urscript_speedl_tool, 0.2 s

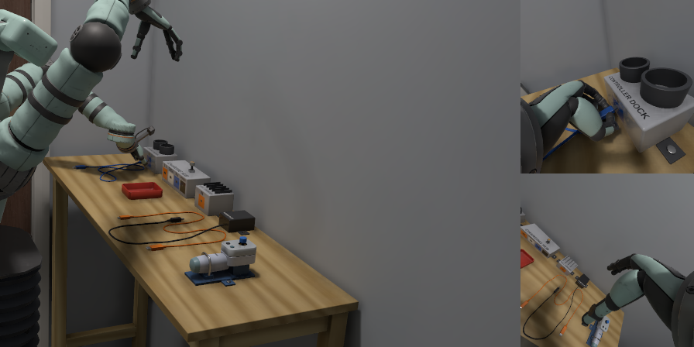R -226 186 1570, 0 100 0, 87 0 49, 81, tips 13 -10 103, 18 89 104, 3 90 105. L -317 595 2095, 50 81 31, 48 3 -88, 2, tips 15 -29 90, 15 -50 91, 6 -38 52. Base. Camera 614, 3 27 96, 100 -9 0

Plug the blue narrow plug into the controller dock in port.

speedl(in_tool([0.000, 0.000, 0.000, 0.00, 0.00, 0.00]), a=5) # right
rq_move(0) # right
set_thumb([0.000, 0.000, 0.000]) # right
set_index([0.000, 0.000, 0.000]) # right
set_middle([0.000, 0.000, 0.000]) # right
speedl(in_tool([0.000, 0.000, 0.000, 0.00, 0.00, 0.00]), a=5) # left
rq_move(255) # left
set_thumb([0.000, 0.000, 0.000]) # left
set_index([0.000, 0.000, 0.000]) # left
set_middle([0.000, 0.000, 0.000]) # left
set_base([0.000, 0.000, 0.00])
